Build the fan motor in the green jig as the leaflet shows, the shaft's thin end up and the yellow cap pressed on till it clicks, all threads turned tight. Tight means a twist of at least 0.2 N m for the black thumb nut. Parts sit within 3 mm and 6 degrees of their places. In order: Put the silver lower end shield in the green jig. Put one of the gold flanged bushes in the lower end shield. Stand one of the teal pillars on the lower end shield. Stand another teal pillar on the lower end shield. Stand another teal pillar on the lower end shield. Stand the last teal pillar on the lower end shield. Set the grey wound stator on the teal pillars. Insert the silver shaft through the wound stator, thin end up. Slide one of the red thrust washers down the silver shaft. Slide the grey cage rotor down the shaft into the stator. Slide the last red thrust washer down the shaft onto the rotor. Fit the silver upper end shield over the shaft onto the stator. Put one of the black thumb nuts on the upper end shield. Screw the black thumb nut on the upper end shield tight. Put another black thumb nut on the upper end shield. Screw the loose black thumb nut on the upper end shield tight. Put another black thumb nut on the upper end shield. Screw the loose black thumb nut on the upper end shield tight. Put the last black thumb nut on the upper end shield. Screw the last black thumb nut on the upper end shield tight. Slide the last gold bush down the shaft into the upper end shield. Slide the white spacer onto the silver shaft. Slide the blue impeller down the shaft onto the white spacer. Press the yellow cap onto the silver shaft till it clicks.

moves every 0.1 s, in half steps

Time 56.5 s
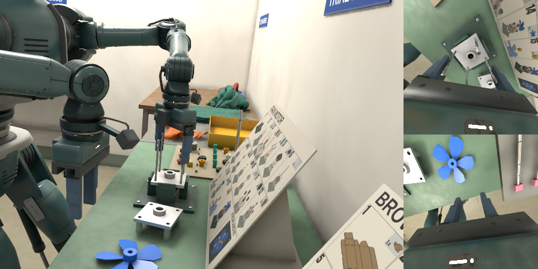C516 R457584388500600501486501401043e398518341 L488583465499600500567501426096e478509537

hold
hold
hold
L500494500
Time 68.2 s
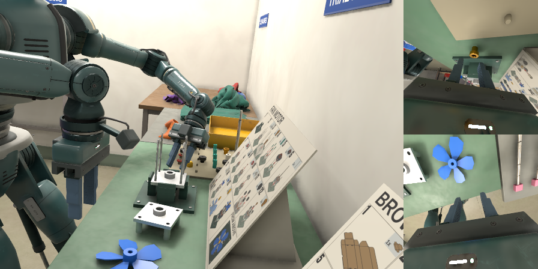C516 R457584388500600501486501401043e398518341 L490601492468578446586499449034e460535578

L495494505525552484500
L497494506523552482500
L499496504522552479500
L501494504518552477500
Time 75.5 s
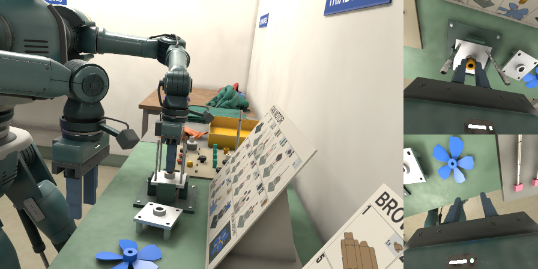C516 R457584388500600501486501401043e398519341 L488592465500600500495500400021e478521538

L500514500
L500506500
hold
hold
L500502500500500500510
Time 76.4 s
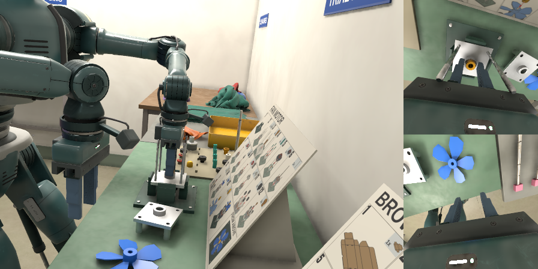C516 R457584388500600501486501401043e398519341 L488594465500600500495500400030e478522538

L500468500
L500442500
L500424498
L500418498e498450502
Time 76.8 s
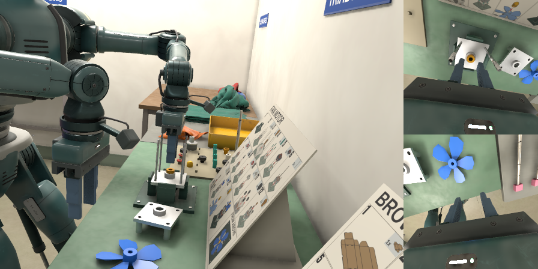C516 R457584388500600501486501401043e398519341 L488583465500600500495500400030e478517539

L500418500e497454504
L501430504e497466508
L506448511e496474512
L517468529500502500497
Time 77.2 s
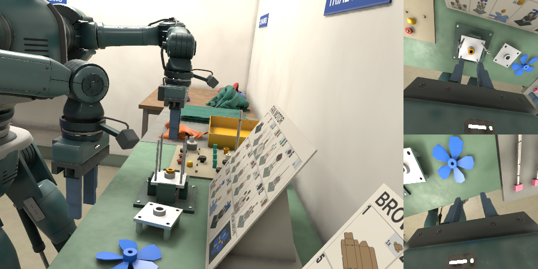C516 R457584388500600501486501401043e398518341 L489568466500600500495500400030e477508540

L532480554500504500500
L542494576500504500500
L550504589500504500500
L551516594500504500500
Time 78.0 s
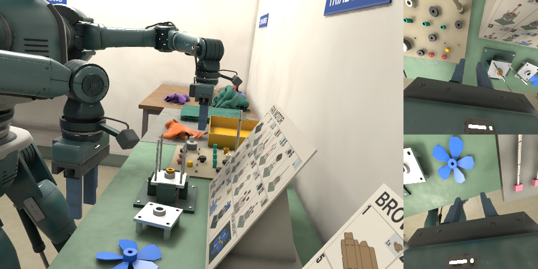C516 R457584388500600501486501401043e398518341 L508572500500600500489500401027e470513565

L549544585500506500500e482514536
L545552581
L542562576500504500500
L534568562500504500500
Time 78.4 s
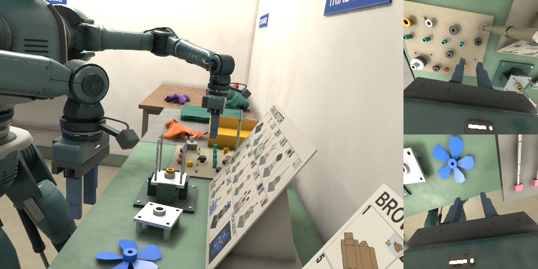C516 R457584388500600501486501401043e398518341 L517581515500600499486499401027e467517571

L524570540500504500500
L513560520
L505544507
L502524502
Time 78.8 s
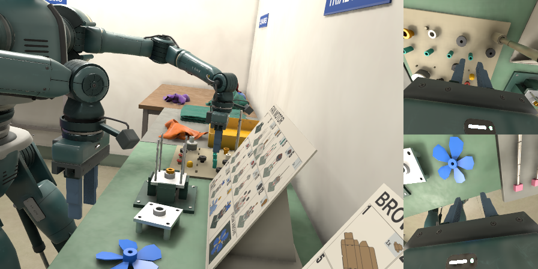C516 R457584388500600501486501401043e398518341 L521595523499600499484499401027e466523571

L498510500
hold
hold
hold
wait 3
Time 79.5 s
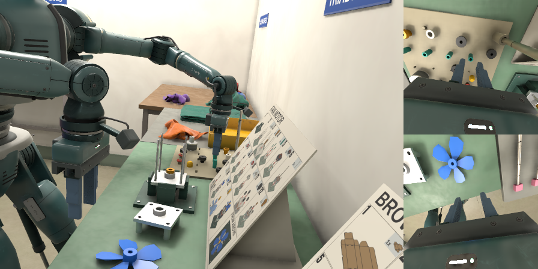C516 R457584388500600501486501401043e398518341 L521597523500600499484499401027e466523571

L502520498
L502538498
L500540500502502500500
L500530500
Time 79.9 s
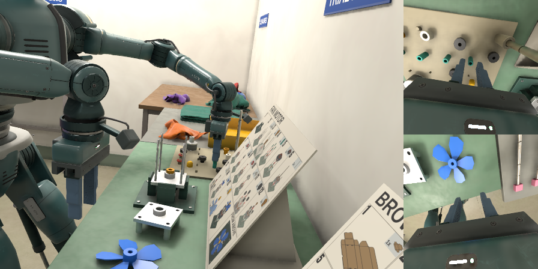C516 R457584388500600501486501401043e398518341 L521603523499600500483500401027e467526570

L500516500
hold
hold
L500500500500500500473
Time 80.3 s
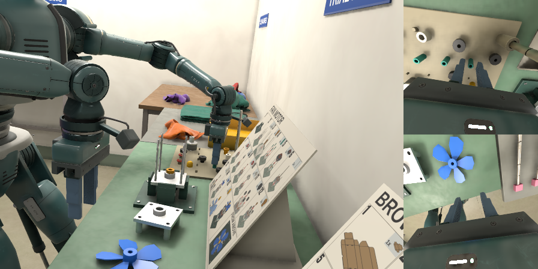C516 R457584388500600501486501401043e398518341 L521605523499600500483500401027e467527570

hold
hold
hold
hold
hold
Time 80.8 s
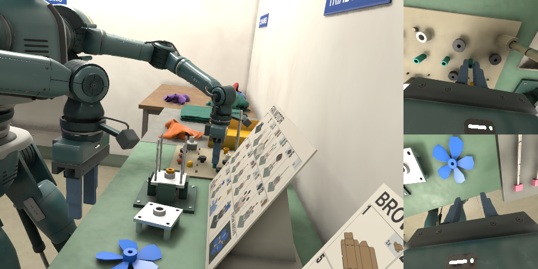C516 R457584388500600501486501401043e398518341 L521605523499600500483500401012e467527570

L500480500
L500458498
L496434489
L487420478
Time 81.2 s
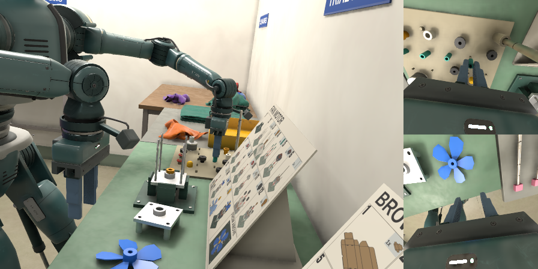C516 R457584388500600501486501401043e398518341 L521597522500600500483500401012e467523571

L480414462
L474416449
L470424436e509464483
L467432432498500500500e512464478
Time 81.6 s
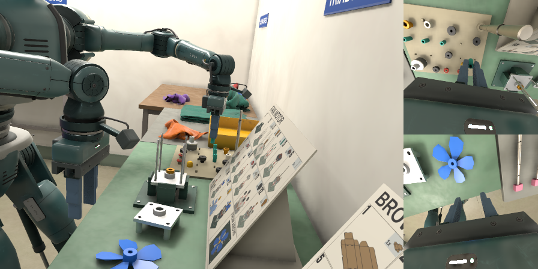C516 R457584388500600501486501401043e398518341 L516579512500600500483500401012e468516569

L465436427e515464468
L464440425e516468462
L462444421e517472456
L460448420
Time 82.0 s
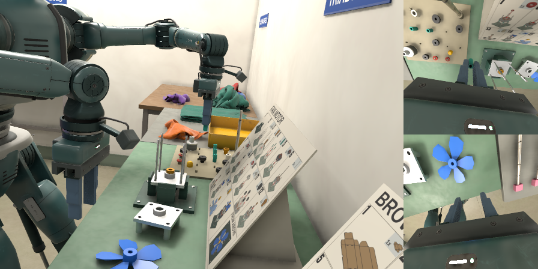C516 R457584388500600501486501401043e398518341 L508566496500600500483500401012e471509562

L461452418
L461458418
L466468425
L472478439
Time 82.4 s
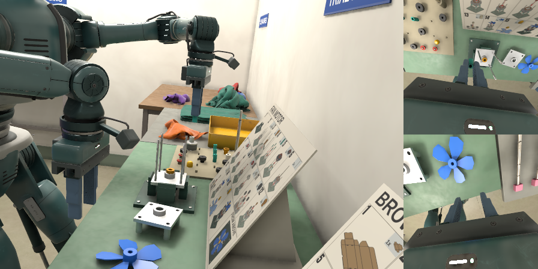C516 R457584388500600501486501401043e398518341 L501558481500600500483500401012e475504550

L479494456
L486506473
L494518487
L499522496
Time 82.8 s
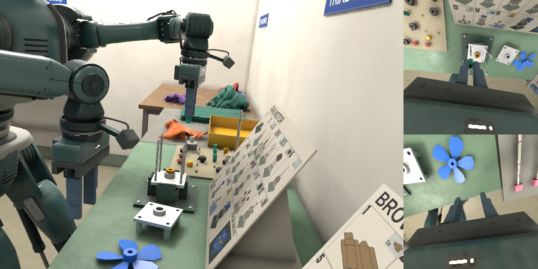C516 R457584388500600501486501401043e398518341 L497558472500600500483500401012e476504545

L500516500
hold
hold
hold
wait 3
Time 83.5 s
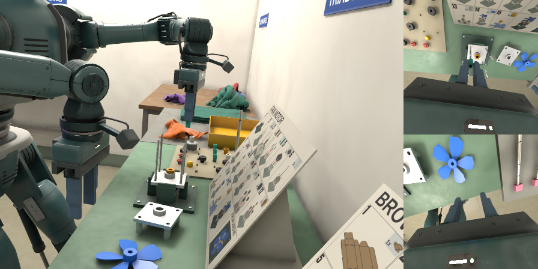C516 R457584388500600501486501401043e398518341 L497560472500600500483499401012e476505545

L500516500500500502500
L500534500499500504500
L500538500
L500532500
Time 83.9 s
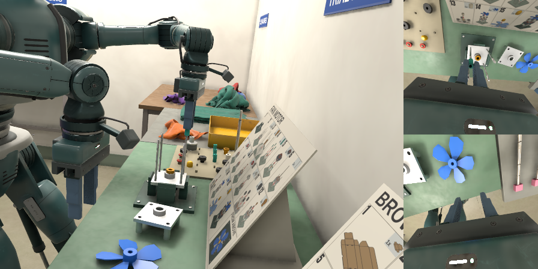C516 R457584388500600501486501401043e398518341 L497566472498600499483499401012e476508545

L500536500
L500544500
L500548500
L500550500
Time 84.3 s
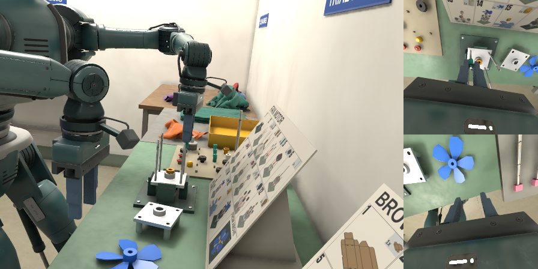C516 R457584388500600501486501401043e398518341 L497575472498600499483499401012e477513545

L500550500
L500550500
L500550500e501514496
L500548500e503514494
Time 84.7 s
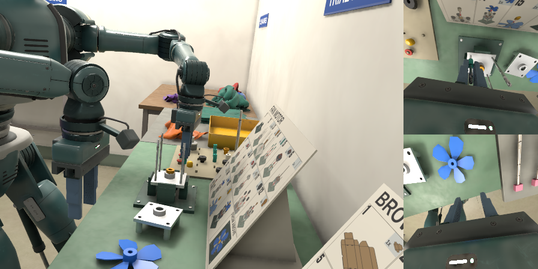C516 R457584388500600501486501401043e398518341 L497586472498600499483499401012e477517544

L500538500e501516494
L500530500e501516496
L500516500e501510496
L500506500
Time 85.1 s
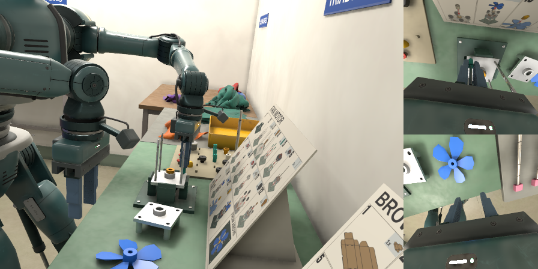C516 R457584388500600501486501401043e398518341 L497591472498600499483499401012e477520544

hold
hold
L500500500500500500510
L500498500500500500509
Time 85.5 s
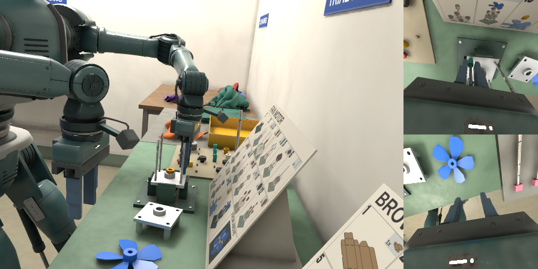C516 R457584388500600501486501401043e398518341 L497591472498600499483499401020e477520544

hold
L500500500
L500498500
L500480500
L500456500
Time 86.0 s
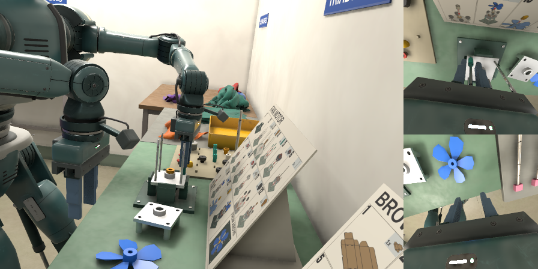C516 R457584388500600501486501401043e398518341 L497590472498600499483499401021e477520544

L500434500
L500422500
L500424498
L500438500
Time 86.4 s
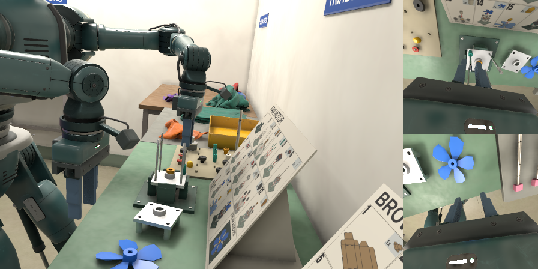C516 R457584388500600501486501401043e398518341 L497576472498600499483499401021e477512545

L504456511
L510474524500500500506
L520492550
L528502576
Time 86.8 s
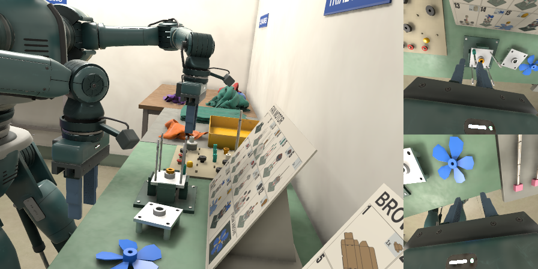C516 R457584388500600501486501401043e398518341 L498568476498600499483499402027e475510550

L533512593
L537518597
L539524598
L539526598e472506558
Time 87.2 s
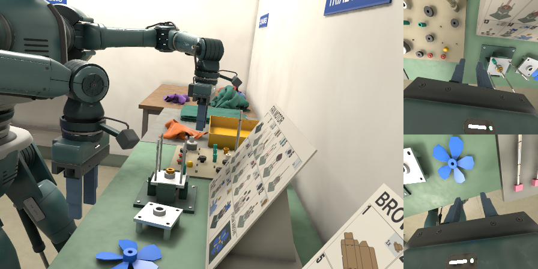C516 R457584388500600501486501401043e398518341 L507571498498600499483498401027e470512564

L537530597
L537530597
L535536595
L535542593502498498500
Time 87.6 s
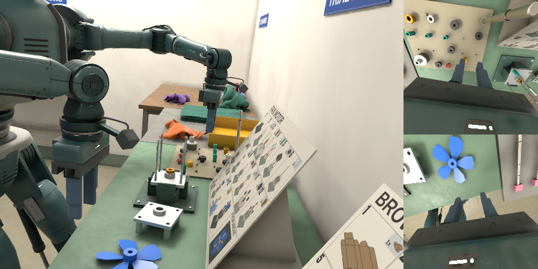C516 R457584388500600501486501401043e398518341 L514577516498600499483498401027e465515574

L532550588
L531554580
L524556561
L516556539
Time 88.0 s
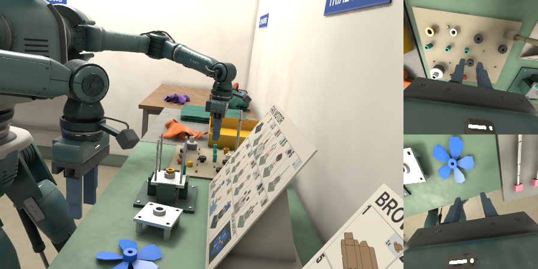C516 R457584388500600501486501401043e398518341 L520588534499600499484499401027e462520579

L507546517
L501532504
L500516500
hold
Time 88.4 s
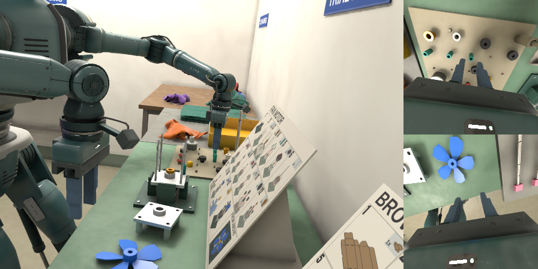C516 R457584388500600501486501401043e398518341 L522597537499600499484499401027e462523578

hold
hold
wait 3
L500520498
L501538496
